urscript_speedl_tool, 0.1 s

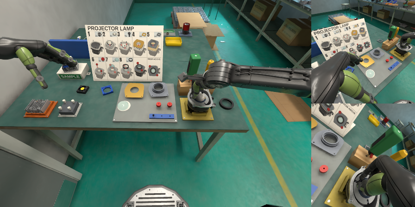R 173 447 418, 0 100 0, 2 0 100, 0, tips 15 36 125, 16 57 125, 6 44 73, -10 40 65, -21 40 58. L -298 264 337, 54 82 -21, -35 -1 -94, 96, tips 15 12 123, 21 -106 124, 4 -106 125, -13 -107 122, -28 -104 102. Base. Head -1 51. Camera 552, 0 78 63, 100 0 0

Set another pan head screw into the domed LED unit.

speedl(in_tool([0.009, 0.000, 0.010, 0.00, 0.00, 0.00]), a=5) # right
rq_move(255) # right
set_thumb([0.000, 0.000, 0.000]) # right
set_index([0.000, 0.000, 0.000]) # right
set_middle([0.000, 0.000, 0.000]) # right
set_ring([0.000, 0.000, 0.000]) # right
set_little([0.000, 0.000, 0.000]) # right
speedl(in_tool([0.000, 0.000, 0.000, 0.00, 0.00, 0.00]), a=5) # left
rq_move(0) # left
set_thumb([0.000, 0.000, 0.000]) # left
set_index([0.000, 0.000, 0.000]) # left
set_middle([0.000, 0.000, 0.000]) # left
set_ring([0.000, 0.000, 0.000]) # left
set_little([0.000, 0.000, 0.000]) # left
set_base([0.000, 0.000, 0.00])
set_head([0.00, 0.00])
